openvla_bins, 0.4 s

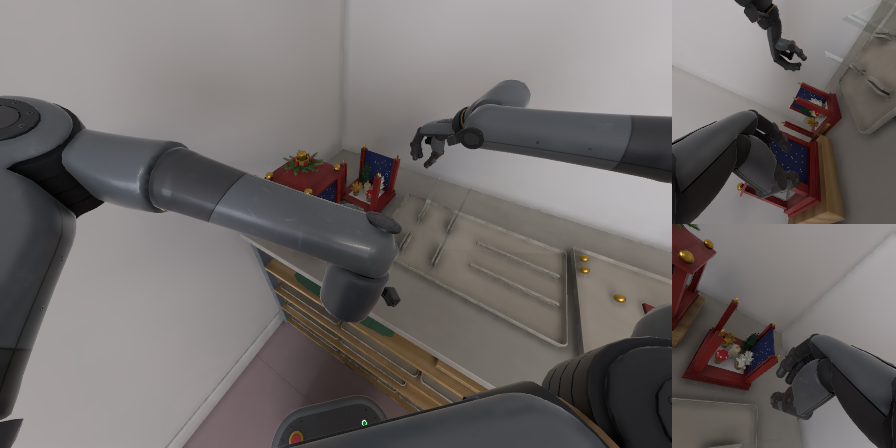R 242 -182 626, 1 54 84, -49 -73 48, 22, tips 17 28 123, 25 66 124, 6 66 124, -13 40 67. L 10 13 499, -32 12 94, -34 91 -23, 17, tips 17 -23 124, 25 -69 125, 6 -44 75, -13 -40 67. Base. Camera 516, 0 -69 -72

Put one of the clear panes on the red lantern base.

149 150 119 129 101 76 57 128 128 128 128 128 128 128 128 128 128 128 128 128 128 128 128 128 128 44 128 128 128 128 128 128 128 128 128 128 128 128 128 128 128
